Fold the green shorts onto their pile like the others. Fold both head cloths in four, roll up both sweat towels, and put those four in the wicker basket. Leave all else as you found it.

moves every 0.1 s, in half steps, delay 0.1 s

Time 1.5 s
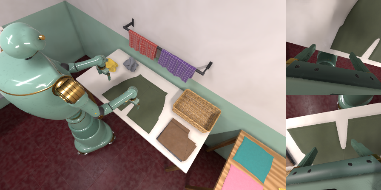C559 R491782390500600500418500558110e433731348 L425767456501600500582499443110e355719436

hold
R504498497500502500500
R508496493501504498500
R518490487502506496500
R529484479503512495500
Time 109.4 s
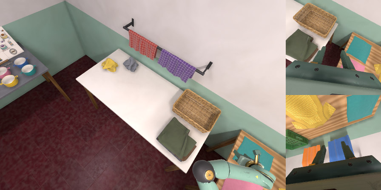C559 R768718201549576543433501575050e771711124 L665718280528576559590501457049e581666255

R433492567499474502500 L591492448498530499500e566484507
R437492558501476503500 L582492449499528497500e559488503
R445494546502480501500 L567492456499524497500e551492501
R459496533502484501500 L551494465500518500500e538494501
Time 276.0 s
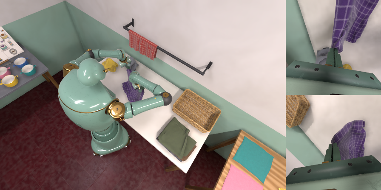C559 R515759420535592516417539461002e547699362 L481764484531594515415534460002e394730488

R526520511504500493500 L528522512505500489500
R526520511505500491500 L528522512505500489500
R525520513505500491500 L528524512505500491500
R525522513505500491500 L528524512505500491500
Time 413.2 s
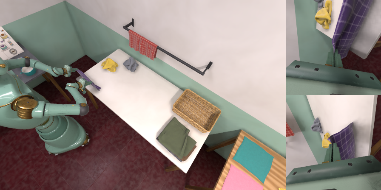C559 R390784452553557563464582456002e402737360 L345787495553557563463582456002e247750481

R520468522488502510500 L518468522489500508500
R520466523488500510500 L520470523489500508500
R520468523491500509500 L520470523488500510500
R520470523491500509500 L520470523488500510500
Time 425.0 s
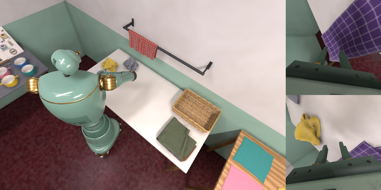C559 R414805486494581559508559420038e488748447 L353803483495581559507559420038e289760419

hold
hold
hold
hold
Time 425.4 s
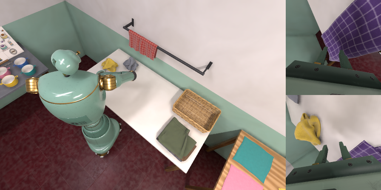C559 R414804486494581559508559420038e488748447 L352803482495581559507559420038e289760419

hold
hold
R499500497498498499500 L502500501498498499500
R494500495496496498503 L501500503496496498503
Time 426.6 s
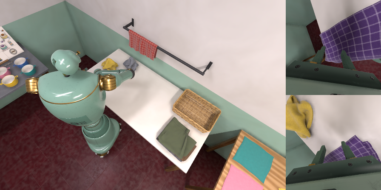C559 R406805480491590543529544415051e483746451 L354804487491590543529544415051e297762425

R480502478484478492500 L505502512484478492500
R481502479484480492504 L505502512484480492504
R480504481484480492500 L504504509486480493500
R483504480484480492503 L505504507484478492503
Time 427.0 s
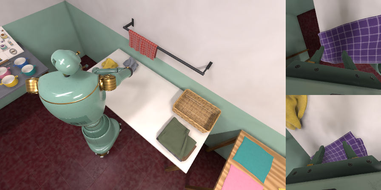C559 R402806475491595529548530417058e478744455 L355805490491595529547530417058e305762429

R483504480484480492500 L505504507484478492500
R485506481484478492504 L505506507486480493503
R487504482484478492500 L504506506486480493500
R488504480484480492503 L503506504484480492504
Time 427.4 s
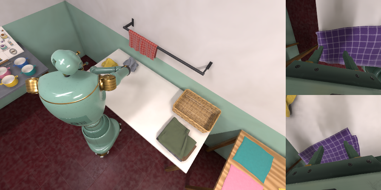C559 R398808471493599516562516424065e473743458 L357807492493598516561517423064e309761432

R488506480484480492500 L505508503485480490500
R488508483484480492506 L504508504487480491505
R490514484488484494500 L503512504488482494500
R491522487491490495504 L502518501489486495505
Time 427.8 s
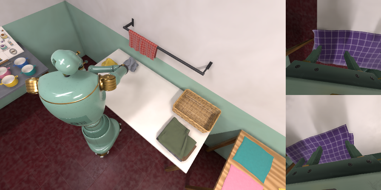C559 R395809467498600503574503433074e467743460 L357809493498600504573504432073e313760435

R494536490496494498500 L502532501495492497500
R495544493 L502542501
R496536494500500500500 L500534500
R497520496 L500520500
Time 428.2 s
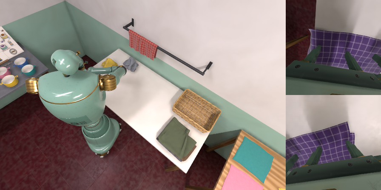C559 R394817465500600500577500436078e465746458 L358816493500600499577500436078e315761435

R498508499 L500508500
R501502498500500500503 L500502500500500500503
hold
hold
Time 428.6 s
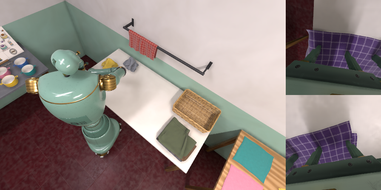C559 R394819464500600500577500436081e464748457 L358819493500600499577500436081e316761434

hold
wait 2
R500502500 L500500500
L500502500
R498502499 L501502498
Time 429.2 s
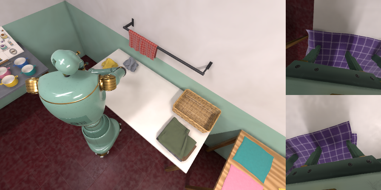C559 R394820464500600500577500436081e464748457 L358819494500600499577500436081e316761434

hold
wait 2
L500500500
hold
R501502498 L500502500
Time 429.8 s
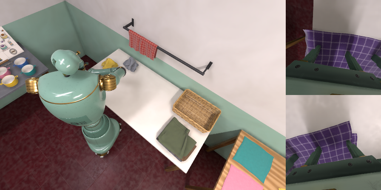C559 R394820464500600500577500436081e464748457 L358819493500600499577500436081e316761434

R501504498
R500502500500500500497 L501502498500500500497
hold
hold
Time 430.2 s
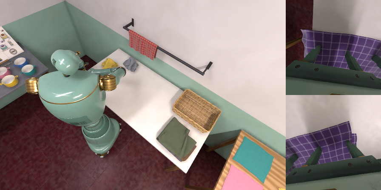C559 R394820464500600500577500436078e464748457 L358819493500600500577500436078e316761434

R500502500
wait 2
R500502500502500501503 L498502499500500500503
hold
R500506500 L500504500
R500508500500500500497 L500506500500500500497
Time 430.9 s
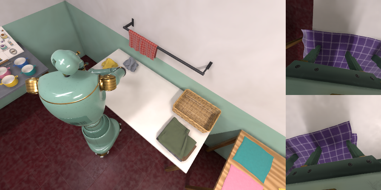C559 R394820464500600500577500436081e464748457 L358819493500600500577500436081e316761434

hold
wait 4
R503506499 L501506498
R504506500 L503506499
R509506500 L506506501
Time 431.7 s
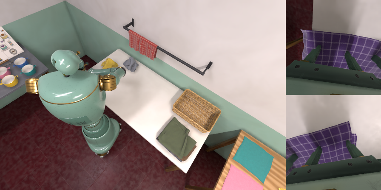C559 R394820464500600500577500436078e464748457 L358819494500600500577500436078e316761434

R513506500502500501503 L513506502499500502503
R517506502 L517506502
R521506502500500500497 L519504503500500500500
R523504503 L521504504500500500497
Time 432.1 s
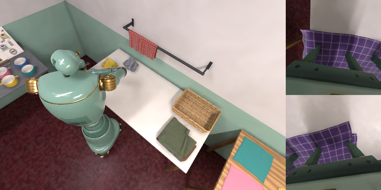C559 R396820465500600500576500436081e465748457 L361819494500600500577500436081e318761435

R521504502 L522504505
R521504502 L523504503
R521504502 L521504502
R521504502 L521504504
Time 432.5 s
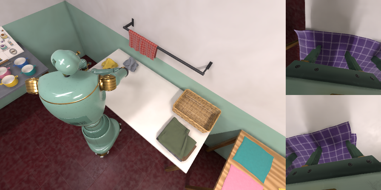C559 R401820465500600500576500436077e470747456 L366819495500600500577500436078e323760437

R522504505502500501503 L522504505
R522504505 L522504505
R521504502 L521504504500500500503
R521504502500500500497 L523504503500500500503
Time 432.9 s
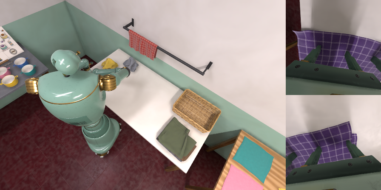C559 R405820466500600500576500435080e474746455 L371819496500600500577500436080e327759438

R521504502 L521504502
R521504502 L521504504500500500497
R519504503 L521504504
R517504502 L519504503
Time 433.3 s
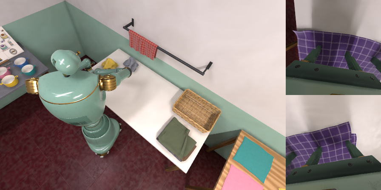C559 R409820466500600500576500435077e478745454 L375819497500600500577500436078e331758440

R515504501 L514504503
R511504501 L510504503
R508504502500500500503 L506504501
L503504499500500500503
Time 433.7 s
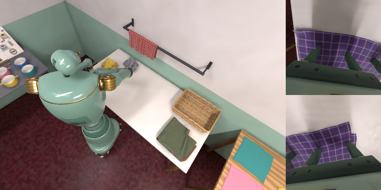C559 R411820466500600500576499435080e480745454 L377819498500600500577500436078e333757440

hold
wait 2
L501504498500500500503
L501504498500500500503
L501504498500500500497
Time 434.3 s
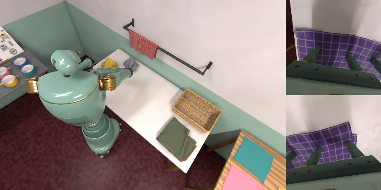C559 R412820466500600500576499435080e480745454 L378819498500600500576500436081e333757440

hold
L498504499
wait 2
R503500499 L498500499
R503494499 L498496499499498502503
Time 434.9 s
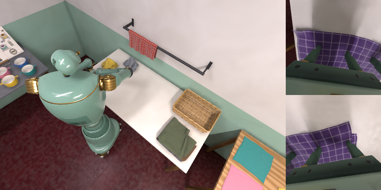C559 R412820466500600500576499435080e480745454 L378819498500600500576500435078e333757440

R500484500 L499488497
R500476500 L498478495500500500497
R500472500 L493474492
R499472502499500502500 L490472488501500498500
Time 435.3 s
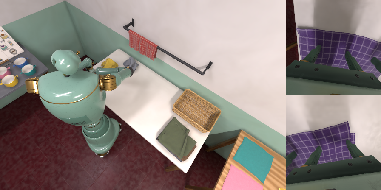C559 R412817466500600500576500435080e481743454 L377816497500600500577500436078e332757440

R500474504496500503500 L486474479504500497504
R502476505496500504503 L480476469504500496505
R501480507495500506500 L474480462504500496500
R500484509495500506500 L472484459504500496500
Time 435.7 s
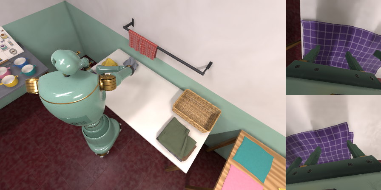C559 R412811468497600497576500435083e483740455 L373810491503600504577500436083e322762435

R498488513494500504500 L472490457504500496500
R497492514494500504500 L473494455504500496500
R495496515495500506500 L477496452504500496503
R491496518495500506504 L481498450504500496504
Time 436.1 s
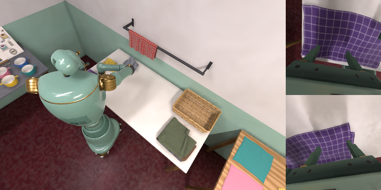C559 R411809471493599492576500435083e483739456 L367808481507599509577500436086e311766427

R486496518493500505500 L489498454504500496500
R482498518493500505500 L497500462504502496500
R479500519 L506500471502500496500
R476500521 L512500477501500498500
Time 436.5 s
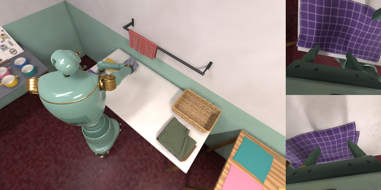C559 R408809475490599488576500435087e480739458 L366808473510599512577500436087e306768420

R470500523 L515502479
R467500526499500502503 L520504479500500500503
R463502528 L525502477501500498500
R463502528 L525502477
